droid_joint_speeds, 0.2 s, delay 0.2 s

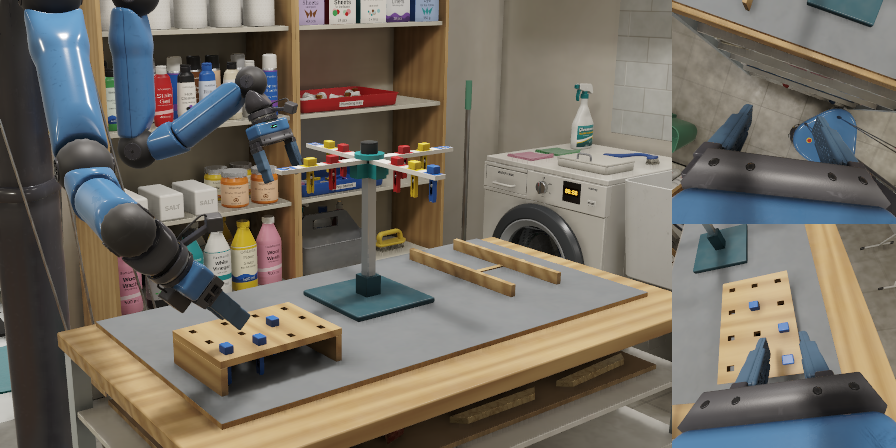R joints 56 32 59 44 -99 83, 493 -555 131, 49 50 -71, 71 -70 0, 42. L joints 4 -8 135 11 -105 143, 421 196 197, 36 -16 -92, -60 -80 -9, 84. Torso joints 825. Base. Camera 843 -1802 612, -14 96 -26, 99 15 0

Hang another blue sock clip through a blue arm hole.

[0.01, 0.01, -0.03, 0.00, 0.02, -0.02, 0.55, 0.00, 0.00, 0.00, 0.00, 0.00, 0.00, 0.10, 0.000, 0.000, 0.000, 0.00]
